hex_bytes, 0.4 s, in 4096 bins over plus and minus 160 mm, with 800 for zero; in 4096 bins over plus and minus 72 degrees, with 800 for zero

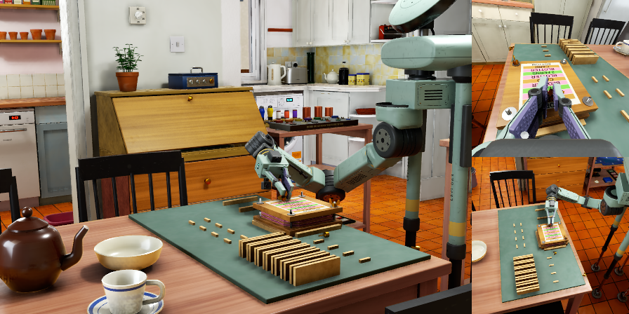R 130 352 1546, 25 38 -89, -95 -10 -31, 8. Base. Camera 1199, 0 16 99, 100 2 0

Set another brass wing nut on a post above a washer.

7EB80180A800800800CEF800800800
